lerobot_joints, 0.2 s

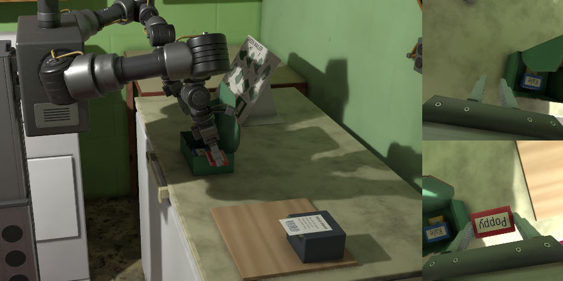R joints 106 25 -117 122 -69 -16 10, 508 -192 115, 31 -3 -95, -9 -100 0, 84. L joints 101 36 -109 127 -65 -22 -3, 505 193 123, 37 -14 -92, -4 -99 14, 30. Torso joints 837. Base. Camera 43 -1754 870, 25 88 -40, 96 -27 1
{"right_j1.pos": 105.9, "right_j2.pos": 24.7, "right_j3.pos": -117.2, "right_j4.pos": 121.9, "right_j5.pos": -68.6, "right_j6.pos": -16.3, "right_j7.pos": 9.7, "right_grip.pos": 76, "left_j1.pos": 100.6, "left_j2.pos": 36.1, "left_j3.pos": -109.0, "left_j4.pos": 126.8, "left_j5.pos": -65.5, "left_j6.pos": -22.4, "left_j7.pos": -3.3, "left_grip.pos": 27, "t1.pos": 837.4, "forward.pos": 0.0, "left.pos": 0.0, "turn_left.pos": 0.0}

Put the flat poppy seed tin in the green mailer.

{"right_j1.pos": 104.7, "right_j2.pos": 16.7, "right_j3.pos": -114.9, "right_j4.pos": 118.9, "right_j5.pos": -69.5, "right_j6.pos": -15.2, "right_j7.pos": 12.3, "right_grip.pos": 73, "left_j1.pos": 100.6, "left_j2.pos": 36.1, "left_j3.pos": -109.0, "left_j4.pos": 126.8, "left_j5.pos": -65.4, "left_j6.pos": -22.4, "left_j7.pos": -3.3, "left_grip.pos": 27, "t1.pos": 837.4, "forward.pos": -0.1, "left.pos": 0.0, "turn_left.pos": 0.0}
